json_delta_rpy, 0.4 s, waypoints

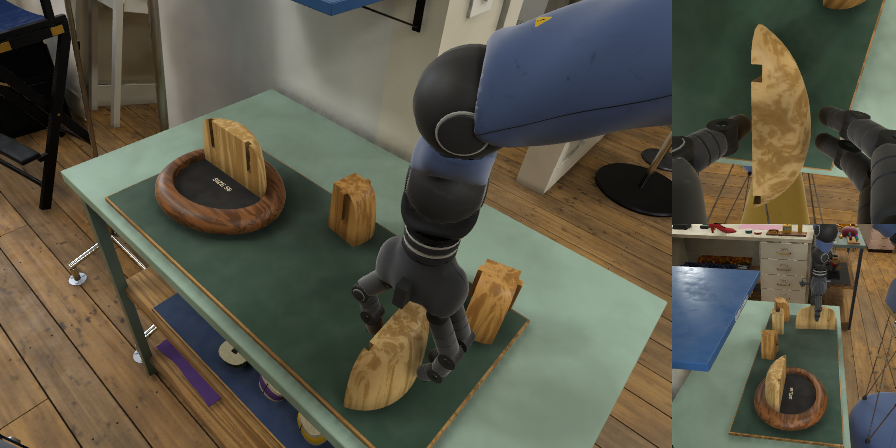R 510 -128 90, 0 0 -100, -19 -98 0, 66, tips 0 -45 176, 15 44 178, -15 44 178. Camera 127 -187 626, 68 30 -67, 46 -89 6

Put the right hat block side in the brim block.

{"arm": {"position": {"x": -0.2, "y": -0.8, "z": 0.1}, "grip": 0.42, "thumb": {"thumb_x": 0.0, "thumb_y": 2.4, "thumb_z": 0.0}, "index": {"index_x": 0.0, "index_y": -2.7, "index_z": 0.0}, "middle": {"middle_x": 0.0, "middle_y": -2.7, "middle_z": 0.0}}}
